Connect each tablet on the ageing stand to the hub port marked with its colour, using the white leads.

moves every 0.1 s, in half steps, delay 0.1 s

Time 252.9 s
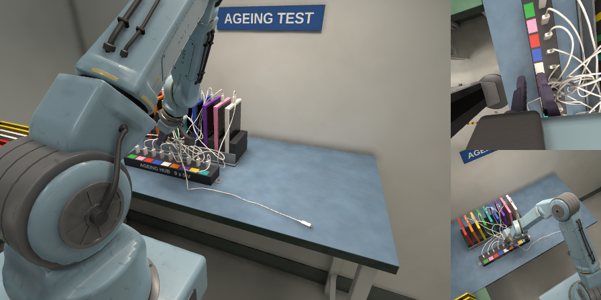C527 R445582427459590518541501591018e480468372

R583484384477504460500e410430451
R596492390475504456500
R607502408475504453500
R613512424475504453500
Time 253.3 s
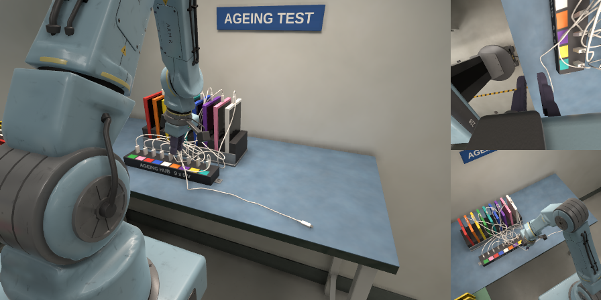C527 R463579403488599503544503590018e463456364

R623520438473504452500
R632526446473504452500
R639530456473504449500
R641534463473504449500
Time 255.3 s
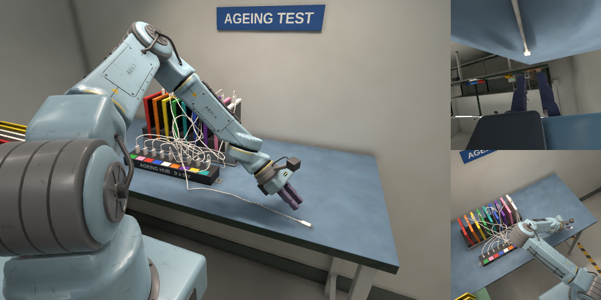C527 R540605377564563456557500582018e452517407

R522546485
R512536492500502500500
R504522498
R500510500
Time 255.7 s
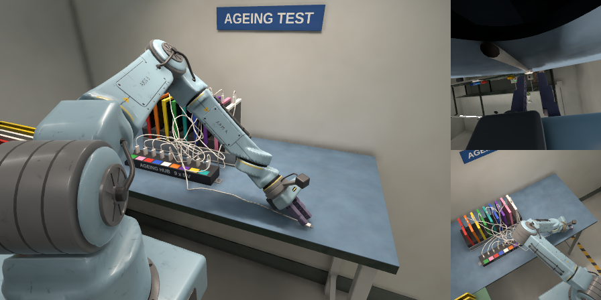C527 R544614374563562454559500581018e456524408

hold
hold
R500500500500500500482
hold
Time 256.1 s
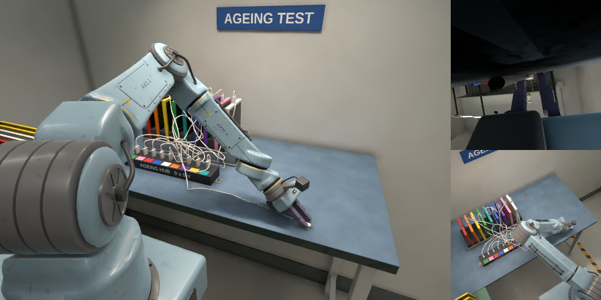C527 R544615374563562454559500581018e456524408

hold
hold
hold
hold
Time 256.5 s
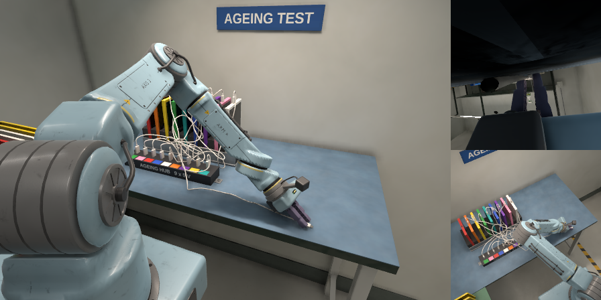C527 R544615374563562454559500581011e456524408

hold
hold
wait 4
R496472496
R491440495501500501500
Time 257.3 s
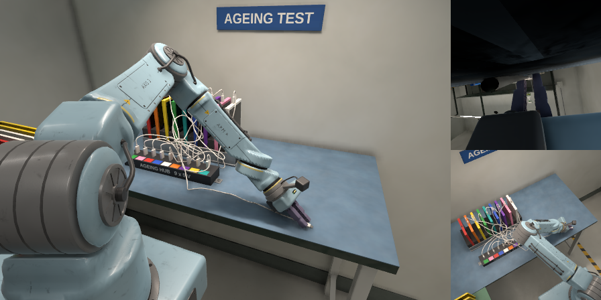C527 R544613374563562454559500581011e456522407

R479408503506498508500
R468392514508498512500e488360457
R456392528511498518500e484354443
R448406540514498523500e492362431
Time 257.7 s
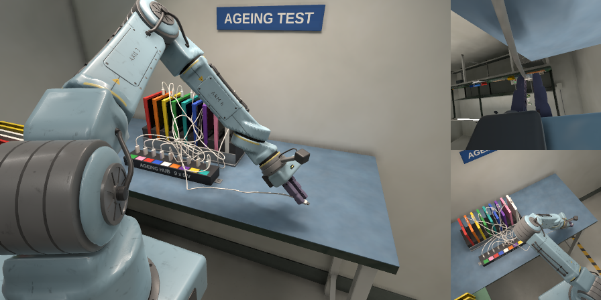C527 R537591377558570459558500582011e453495399

R446414548514496526500e503366416
R442410553516496527500e510372405
R436406556517496529500e511382397
R431404562517494532500e510400399
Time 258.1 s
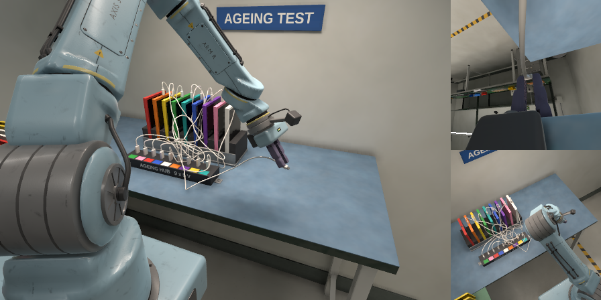C527 R525571388544585470555501584011e453467379

R429410568517494532500
R422414578517496532500
R417424584517496532500
R413436591519496533500
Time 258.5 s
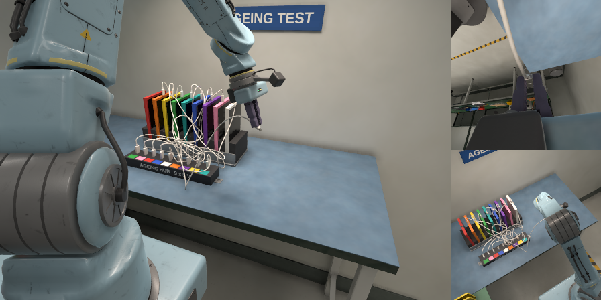C527 R508553403524596483551502586011e455454362

R409448598519496533500
R408460603519494530500
R405470606519494530500e497512519
R404478607519496530500
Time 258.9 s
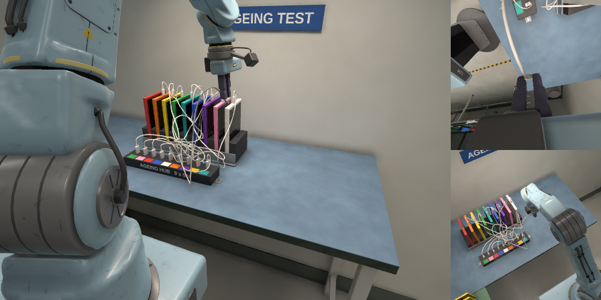C527 R488543424502600497546502589011e455454362

R404486610517496529500
R404496613516496527500
R406502614516496527500
R404504613516496527500
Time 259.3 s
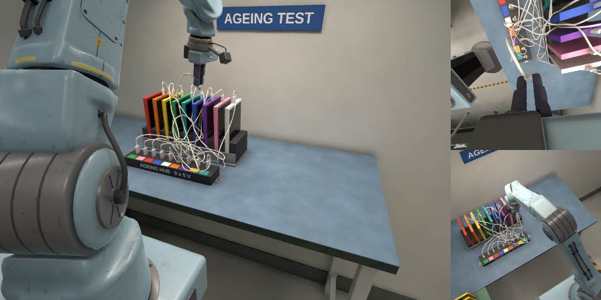C527 R468540448482598508543500590011e455460371

R406506611516496527500e493554561
R407506610516498525500
R406506611516498525500
R407506610516496527500
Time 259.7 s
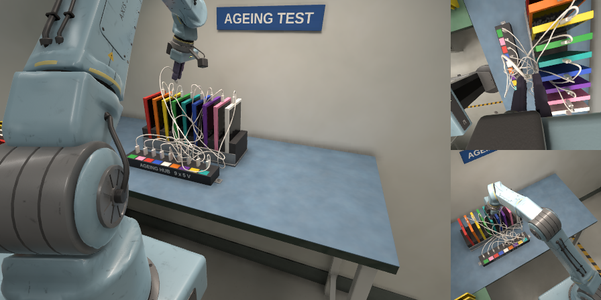C527 R448540471465592518541498591011e453473384

R412508604514496526500
R424508591513498522500
R432508579512498519500
R443522573509498516500
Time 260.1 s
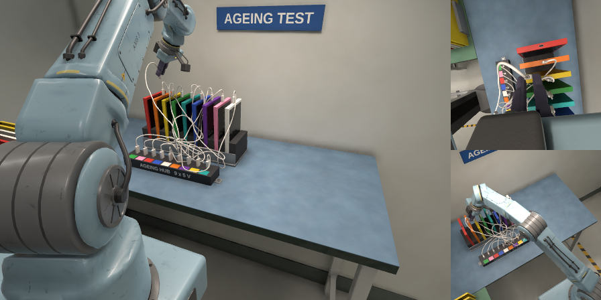C527 R431541490450583525538495592011e452490396

R455558565506500514500
R470580551505500510500
R486570531
R495546514
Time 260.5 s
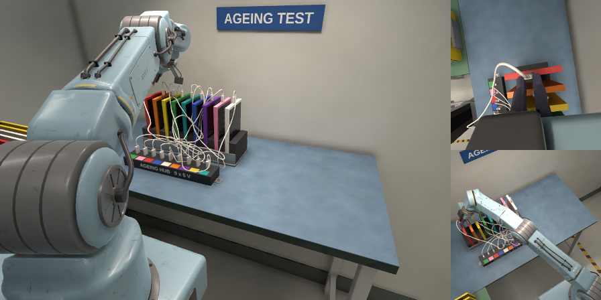C527 R424553501444578527538495592011e451511405

R499522504
hold
hold
hold
hold
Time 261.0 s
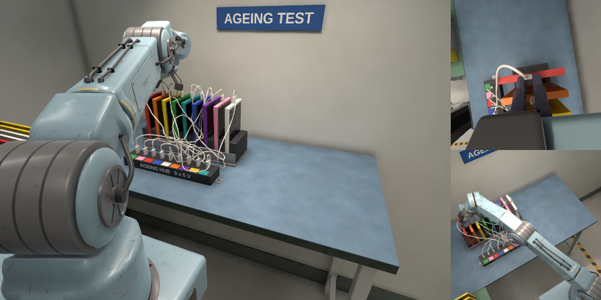C527 R424556501444578528538495592011e451513406

R501502501
hold
hold
hold
R500504500496500502500
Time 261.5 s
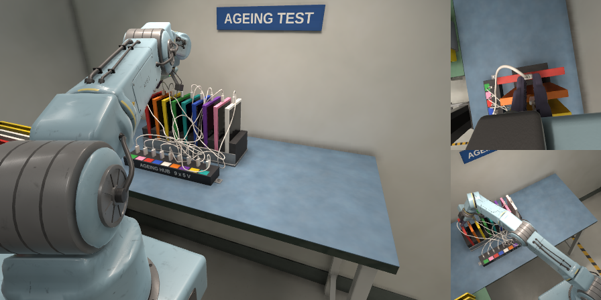C527 R424556502444578528538495592011e451514406

R500510500495500503500
R499514501
R500510500
R500510500
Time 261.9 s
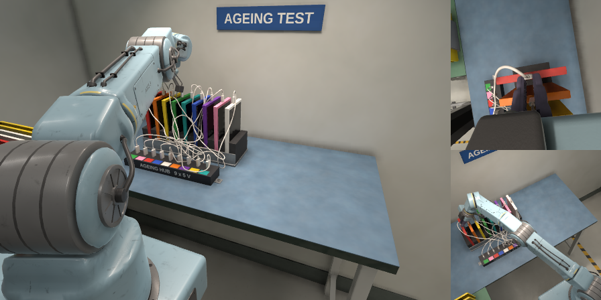C527 R424558502443578526538497592011e452518407

R500512500
R500518500
R500522500
hold
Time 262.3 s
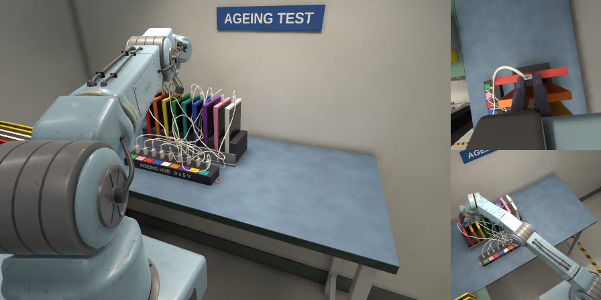C527 R424559502443577526538497592011e452518407

hold
hold
hold
R500520500497502500500
R500524500
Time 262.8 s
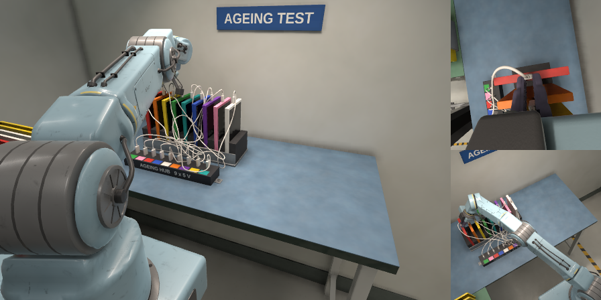C527 R424560502443578526538497592011e452518407

R500524500496500499500
hold
hold
hold
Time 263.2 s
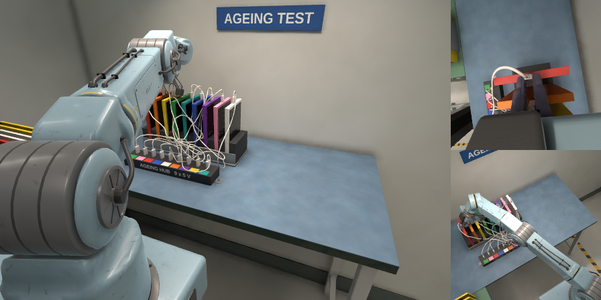C527 R424560502442577526538498592011e452519407

R500516500
R500508500
R499504501
R499502501499500499510
R500500500500500500508
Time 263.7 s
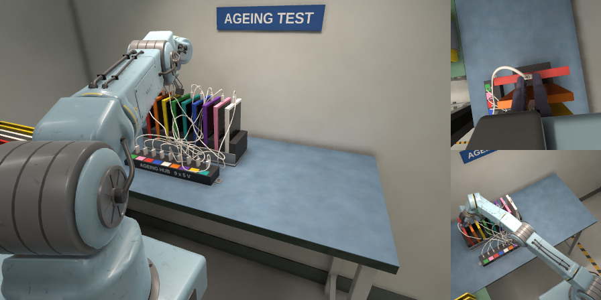C527 R424560502443578525538499592011e452521407

hold
hold
R503496500
R514476494
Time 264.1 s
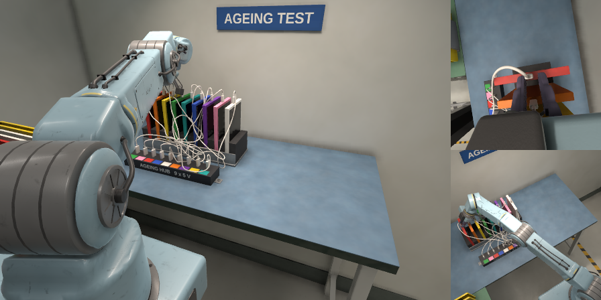C527 R424560502443578525538499592019e452520407

R527452484500502500521
R541436469499504499500
R549436460499506499500e515390460
R550442453497508497500
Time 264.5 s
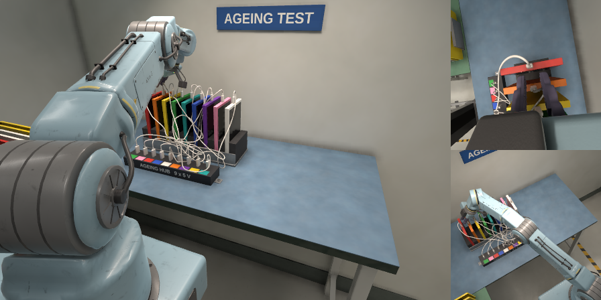C527 R431550497443578526540499592032e455501402

R552460445496514496500
R553474438496518496500
R557478430494520495500
R563478417493522493500
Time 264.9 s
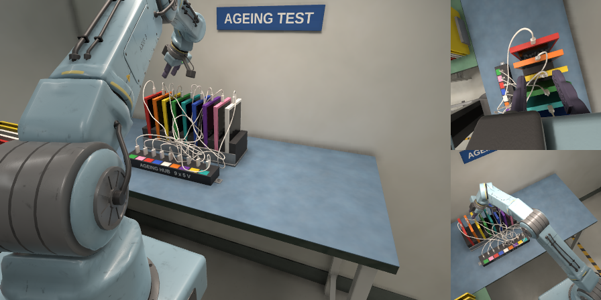C527 R442541485448580530550500587040e458480389

R574476405493526493500
R581474398492528491500
R579476397491530492500
R577476399491528492500
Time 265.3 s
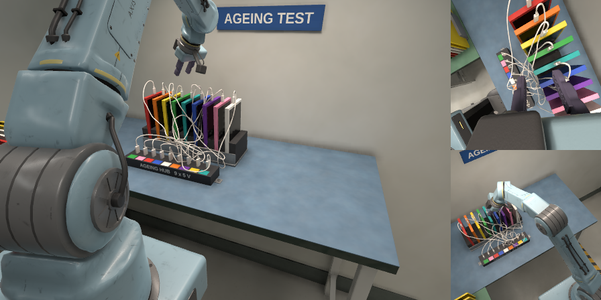C527 R458536464460585535566501575040e460461371

R579476399491528492500e494444422
R578474398491528492500e492452425
R575476401493528493500
R573478407493526493500
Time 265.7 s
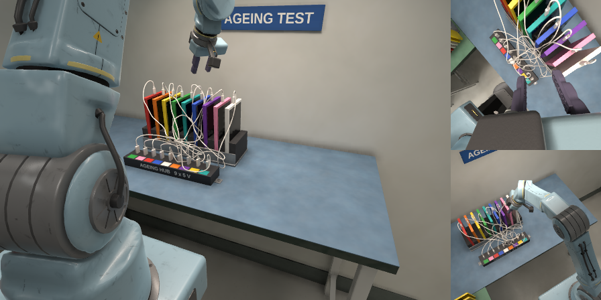C527 R475531442472588538581501559040e459450354

R566480417491524495500
R550484438493518496500
R537488455496512496500
R519494476
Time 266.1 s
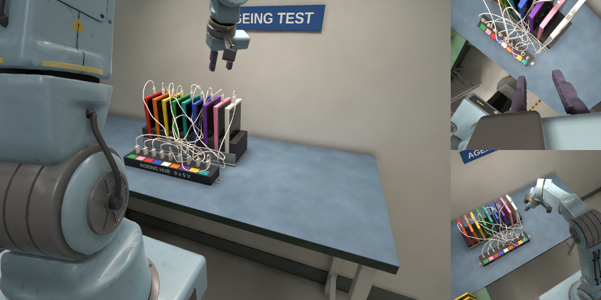C527 R488527426481591538589500545040e459445343

hold
hold
hold
hold
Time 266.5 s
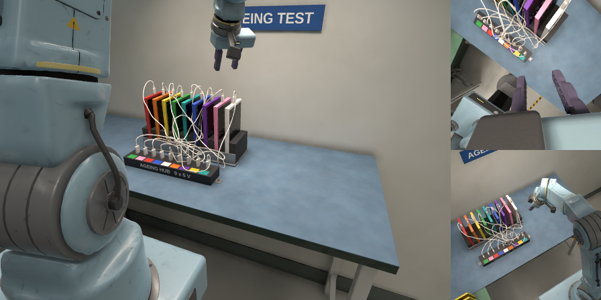C527 R489526424482591537590500544040e459445343

hold
hold
hold
hold
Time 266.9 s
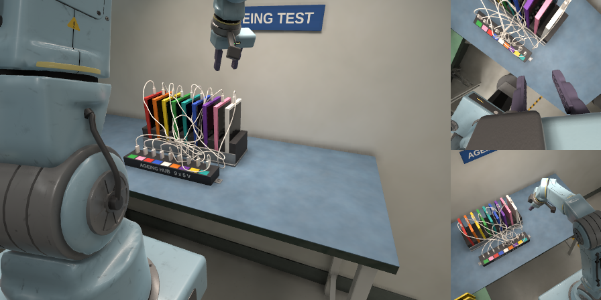C527 R489526424482591537590500544040e459445343

hold
hold
hold
hold
